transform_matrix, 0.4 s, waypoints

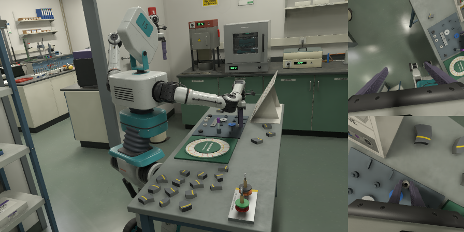R 543 -343 847, 0 0 -100, -75 -66 0, 25. L 437 243 1277, 0 0 -100, 0 -100 0, 128. Base. Camera -918 -1236 1519, 66 67 -32, 69 -72 -10
right matrix: 0.664 -0.747 0.001 0.543 -0.747 -0.664 0.002 -0.343 -0.001 -0.002 -1.000 0.847; gripper: 0.025
left matrix: 1.000 0.000 0.000 0.437 0.000 -1.000 0.000 0.243 0.000 0.000 -1.000 1.277; gripper: 0.128
base: 0.000 0.000 0.000

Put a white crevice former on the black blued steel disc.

right matrix: 0.664 -0.747 0.004 0.499 -0.747 -0.664 -0.002 -0.381 0.004 -0.001 -1.000 0.892; gripper: 0.019
